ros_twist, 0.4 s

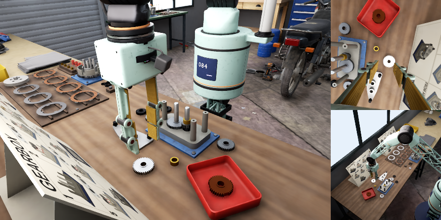R 809 282 914, -2 0 -100, 100 2 -2, 57. Base. Camera 1080 636 1245, -61 -61 -50, -69 72 -3

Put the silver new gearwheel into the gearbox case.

twist: {linear: {x: 0.020, y: 0.005, z: -0.087}, angular: {x: 0.00, y: 0.00, z: -0.02}}
gripper: {position: 0.067}
cmd_vel: {linear: {x: 0.000, y: 0.000}, angular: {z: 0.000}}
